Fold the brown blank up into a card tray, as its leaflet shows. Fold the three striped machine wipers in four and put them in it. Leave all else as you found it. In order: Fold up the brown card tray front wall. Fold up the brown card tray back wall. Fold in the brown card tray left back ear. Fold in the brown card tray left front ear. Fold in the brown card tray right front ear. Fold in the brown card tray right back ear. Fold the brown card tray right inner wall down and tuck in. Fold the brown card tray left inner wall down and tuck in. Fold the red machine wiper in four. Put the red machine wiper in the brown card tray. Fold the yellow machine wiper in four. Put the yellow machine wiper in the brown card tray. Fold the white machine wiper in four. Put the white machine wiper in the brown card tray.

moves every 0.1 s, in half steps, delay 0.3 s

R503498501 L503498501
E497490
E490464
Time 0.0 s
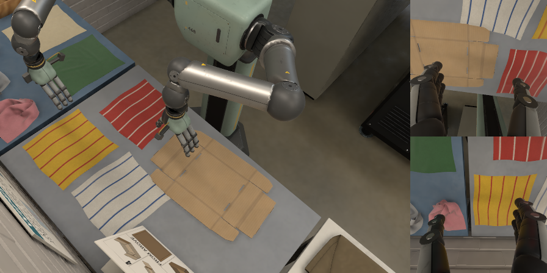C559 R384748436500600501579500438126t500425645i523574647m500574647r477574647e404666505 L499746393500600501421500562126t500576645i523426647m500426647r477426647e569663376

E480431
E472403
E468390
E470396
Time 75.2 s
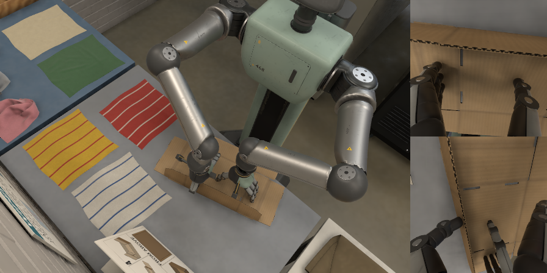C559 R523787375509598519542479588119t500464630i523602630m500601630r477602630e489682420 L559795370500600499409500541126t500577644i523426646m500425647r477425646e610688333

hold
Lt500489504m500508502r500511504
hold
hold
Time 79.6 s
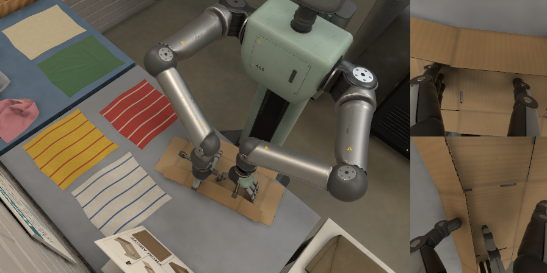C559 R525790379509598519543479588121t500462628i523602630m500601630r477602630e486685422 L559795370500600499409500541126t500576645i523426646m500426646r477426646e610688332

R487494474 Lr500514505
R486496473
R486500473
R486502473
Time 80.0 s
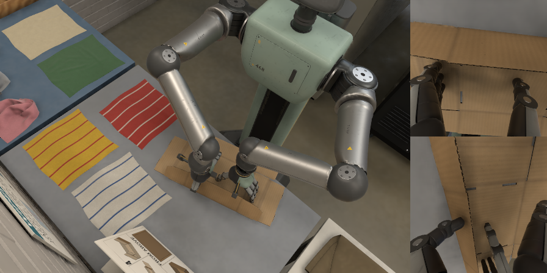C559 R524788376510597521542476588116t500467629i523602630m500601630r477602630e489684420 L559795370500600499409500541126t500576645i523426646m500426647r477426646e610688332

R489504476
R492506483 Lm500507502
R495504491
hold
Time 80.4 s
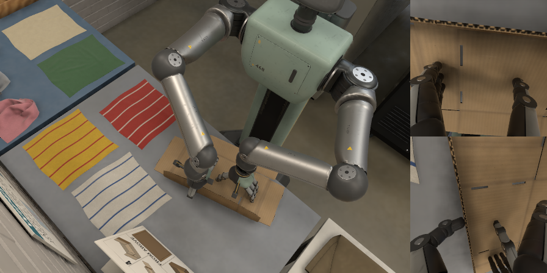C559 R521788370510597522542476588115t500468629i523602630m500601630r477602630e492684417 L559795370500600499409500541126t500575645i523426646m500426647r477426647e610688333

Li500503502
Lm500506502
hold
Lt500488504
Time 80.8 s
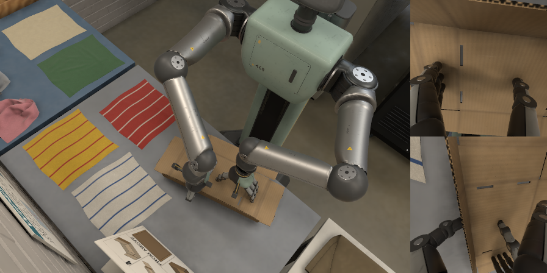C559 R520789368510597522542476588115t500468629i523602630m500601630r477602630e494685416 L559795370500600500409500541126t500575645i523426646m500426647r477426647e610688332

R498494494t500494506i500501499m500470516r500501499
R493484485m500466516
R492470483m500468513
R495454491t500497503i500501499m500480504r500501499e513464497
R500448500t500498502m500486501e508450504 Li500504501
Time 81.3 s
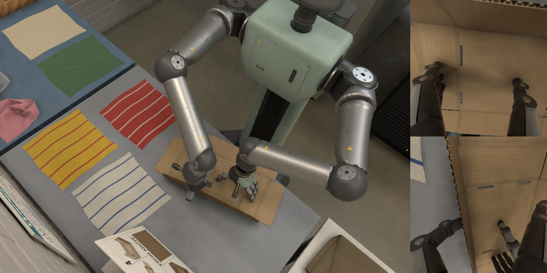C559 R520789368510597522542476588115t500468629i523602630m500600631r477602630e495685416 L559795370500600499409500541126t500575645i523426647m500426647r477426647e610688332

R501452504497500502500t500499502m500488500e499452511
R502464516492500503500t500499502m500488500
R509476534487500505500t500499502m500489500
R515480555482500509500t500499502m500488498 Li500503501r500514504
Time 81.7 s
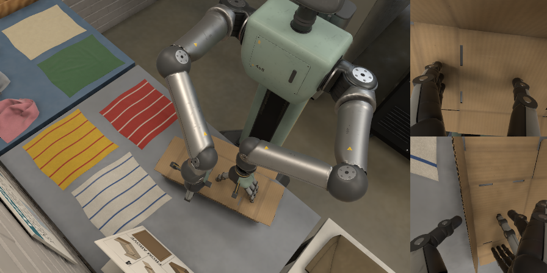C559 R519780365510597522542476588083t500461636i523601630m500561647r477601630e496678416 L559795370500600499409500541126t500575645i523426647m500426647r477426647e610688332

R523482571482500509500t500499502m500488493
R528488577481500508500t500499502m500488489
R531494575481500508500m500489486
R531500572483500508500m500490490 Lm500505502
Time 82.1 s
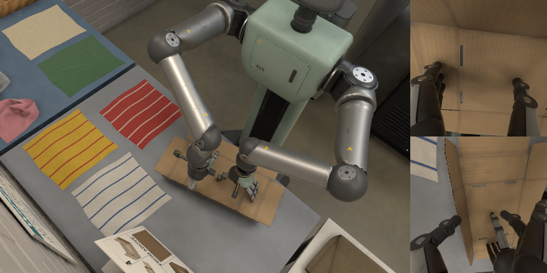C559 R521774372505599512543487589071t500459638i523601631m500547646r477601631e488671424 L559795370500600500409500541126t500576645i523426647m500426647r477426647e610688332

R534504570487500505500t500503500m500498501
R536510569489500506500t500514495i500499501m500489499r500499501e493498508
R537516570488500507500t500503496i500501499m500499498r500501498e506496495
R536520569488500507500t500503492i500502498m500500496
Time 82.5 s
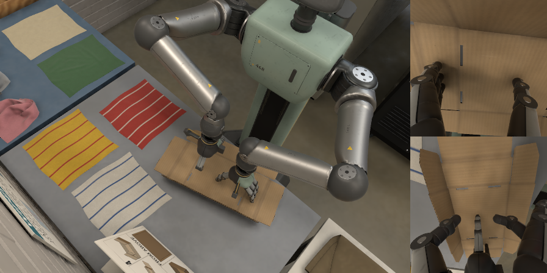C559 R527772388499600498543503590056t500458640i523601631m500531632r477601631e479668434 L559795370500600499409500541126t500575645i523426647m500426647r477426646e611688332

R535524564489500506500t500502492m500502498 Lt500489504
R533528558489500506500t500502494
R528530549488500507500t500502497m500498500
R524528537489500506500t500502500 Lr500515505
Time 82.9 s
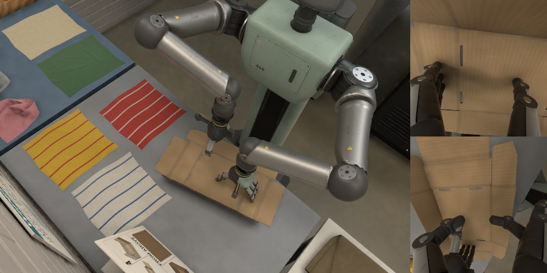C559 R535775403494599488543514589044t500465635i523601631m500527631r477599632e480668433 L559795370500600499409500541126t500575645i523426647m500426647r477426646e611688332

R517528525492500503500m500499500e512574470
R512532516496500501500t500503500i500503497r500502498e484616490
R508542514e497584490
R507548509t500502500r500505496e518534481
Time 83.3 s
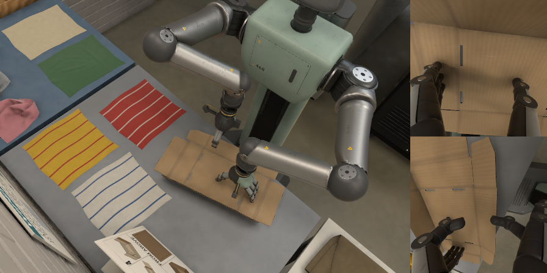C559 R541781413489597479542524588042t500468628i523601631m500527631r477598633e487673424 L559795370500600499409500541126t500575645i523426647m500426647r477426646e611688332

R508548507e522512480
R505540503e519504482
R501522502
hold
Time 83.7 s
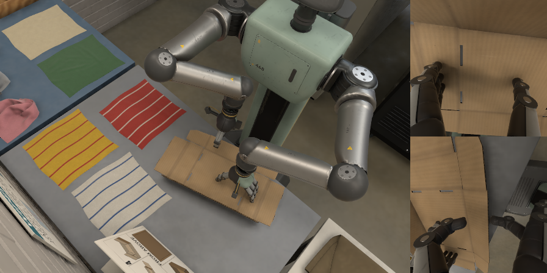C559 R542788416489597477542525587039t500470629i523601631m500527630r477597634e487689421 L559795370500600499409500541126t500575645i523426647m500426647r477426647e611688332

R500500500500500500500
hold
R500498500
R499500498
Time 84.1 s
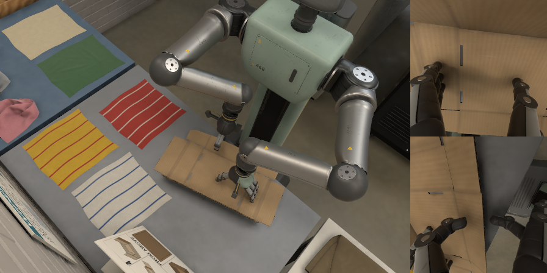C559 R543795417489597477542525587038t500471629i523601631m500527630r477601630e490690418 L559795370500600499409500541126t500575645i523426647m500426647r477426647e610688332

R498504494
R497506490
R495504487 Lt500490503
R495502487 Li500502501
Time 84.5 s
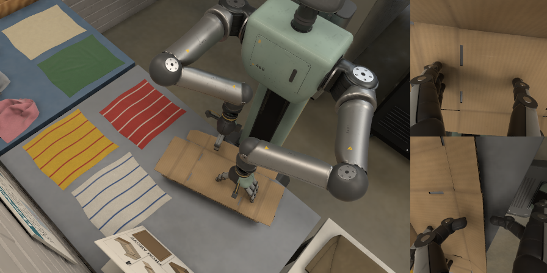C559 R543795416489597477542526587038t500471629i523601631m500527630r477602630e490690418 L559795370500600500409500541126t500575645i523426647m500426647r477426647e610688332

R493502485
R492500483 Lt500490504
R493496485
R496490488
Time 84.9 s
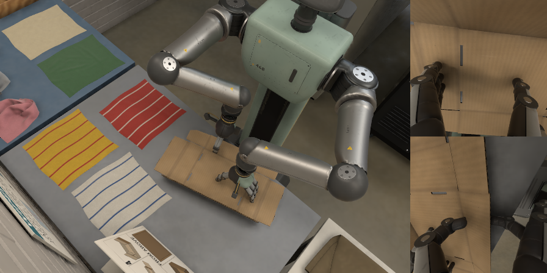C559 R542796414489597477542526587038t500471629i523601631m500527630r477602630e488690420 L559795370500600499409500541126t500576645i523426647m500426647r477426647e610688332

R497484490
R495480491498500501500
R494478489
R493478488 Lm500504502
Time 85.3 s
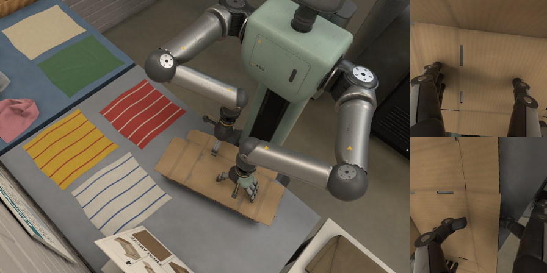C559 R541796411489597477542526587039t500471629i523601631m500527631r477602630e486689421 L559795370500600499409500541126t500576645i523426647m500426647r477426647e610688332

R495480487
R493482485m500496498 Lr500514504
R492482483
R491482482m500494497
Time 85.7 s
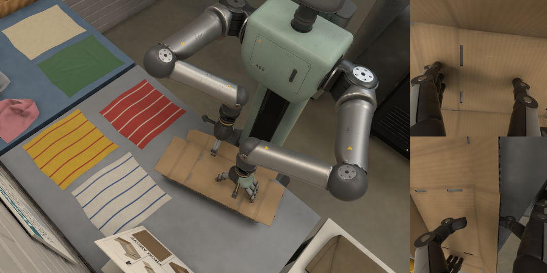C559 R540792409488596476542526587041t500471629i523601631m500529632r477602630e485685423 L559795370500600499409500541126t500576645i523426647m500426647r477426647e610688332

R491484479m500493497
R491486479m500492496
R490488477m500491496
R490492477m500490496
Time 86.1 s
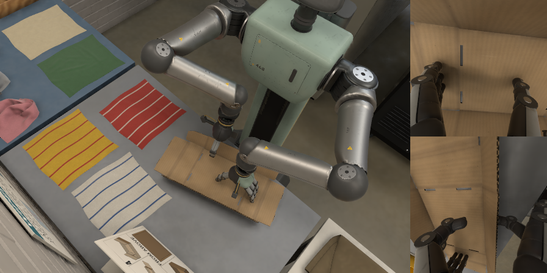C559 R538788405488596476542527587043t500471629i523601631m500532632r477602630e484682425 L559795370500600499409500541126t500575645i523426647m500426647r477426646e610688332

R489494476m500489495
R489496476
R489500476m500489496 Lm500504501
R490502477m500489496
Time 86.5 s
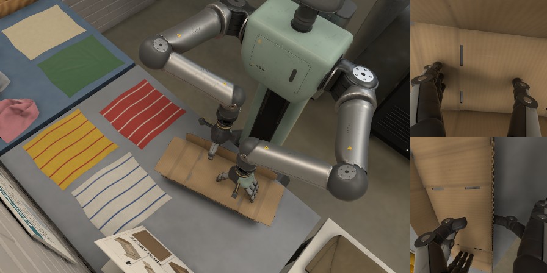C559 R536786401488596476542526587042t500471629i523601631m500531632r477602630e482681426 L559795370500600499409500541126t500575645i523426647m500426647r477426646e610688332

R490504477m500490497 Lr500514505
R490506477
R491508482m500494499e495504504
R492510483m500496500e497502502 Lt500491504
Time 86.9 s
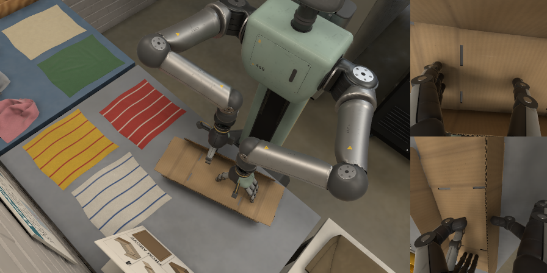C559 R534786397488597477542526587038t500471629i523601631m500527629r477602630e481681428 L559795370500600499409500541126t500576645i523426647m500426647r477426646e610688332

R493510485m500497500
R493510485m500499501
R495510487m500499501
R495512487m500499502
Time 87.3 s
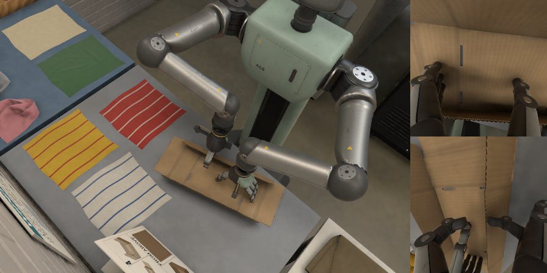C559 R532787393488597477542526587033t500471629i523601631m500522628r477602630e480682428 L559795370500600499409500541126t500575645i523426647m500426647r477426647e610688332

Rm500499503
hold
Rm500499504
Rm500499505 Lr500513504
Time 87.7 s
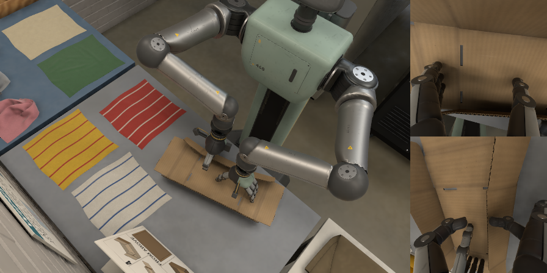C559 R531788391488597477541526587036t500471629i523601631m500525628r477602630e480682428 L559795370500600499409500541126t500575645i523426647m500426647r477426647e611688332

Li500502500
Rm500500506 Lt500492503
hold
Rm500500506
Rm500501506
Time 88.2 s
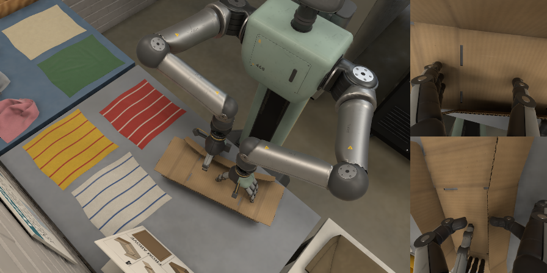C559 R531788391489597477541526587037t500471629i523601631m500526628r477602630e480682428 L559795370500600499409500541126t500575645i523426647m500426647r477426647e611688332

Rm500501506 Lt500492502i500501501m500503501
hold
Rm500502506
R499508498 Lm500503502
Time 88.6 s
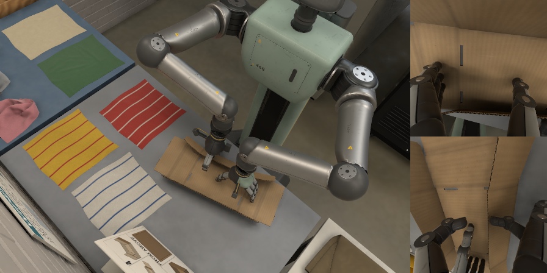C559 R531788391489597477541525587037t500471629i523601631m500526629r477602630e480682428 L559795370500600499409500541126t500575645i523426646m500426647r477426647e611688332

R502502503m500502506
R506498511m500503506 Li500502501
R510494520m500504505
R513492530 Lt500492504r500513504
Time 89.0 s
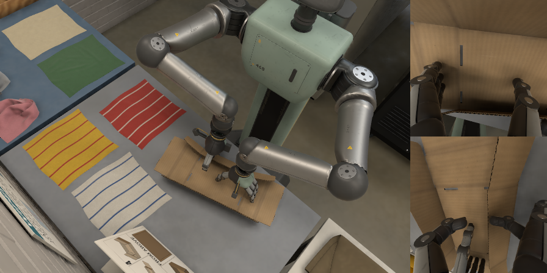C559 R531788391489597477542525587037t500471629i523601631m500526630r477602630e480682428 L559795370500600499409500541126t500576644i523426646m500426646r477426647e610688332

R516494533m500502501
R517498535m500501499
R517502532m500500498 Lm500503501
R516504530
